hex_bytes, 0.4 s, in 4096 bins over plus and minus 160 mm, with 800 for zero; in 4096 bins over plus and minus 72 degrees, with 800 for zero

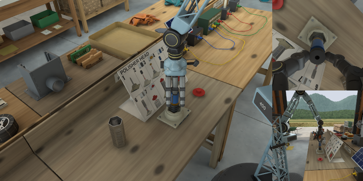R 119 738 872, 0 100 0, -10 0 -99, 31, tips 0 -29 176, 30 115 165, 0 25 178, -30 115 165. Base. Camera 927, -6 64 76, 100 9 0

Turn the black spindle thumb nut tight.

7FB7F48027F5801CE4E5D80080080080078784C80080080080078684C800800800
